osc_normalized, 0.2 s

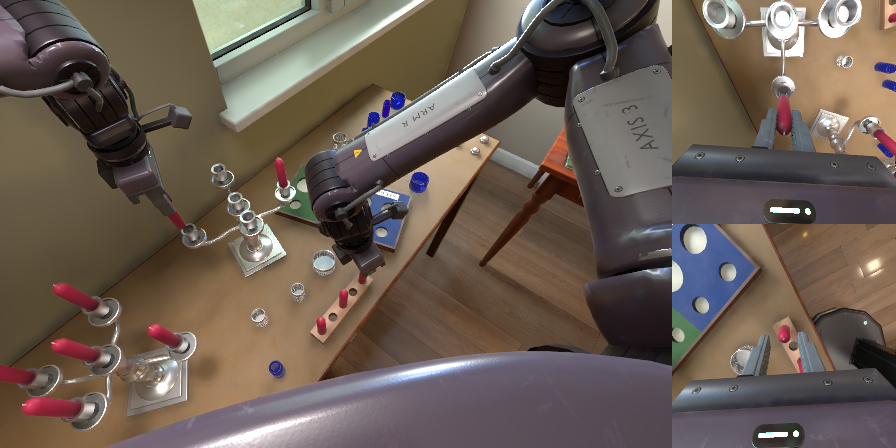R 403 -147 907, 6 -25 -97, -97 -25 0, 34. L 519 195 1063, 0 0 -100, -97 -25 0, 17. Base. Camera 124 -15 1500, 54 -13 -83, -23 -97 0

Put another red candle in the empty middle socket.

[0.004, -0.004, -0.148, -0.015, 0.005, -0.001, 0.37, 0.018, -0.023, -0.074, 0.001, 0.008, 0.000, 0.81, 0.000, 0.000, 0.000]
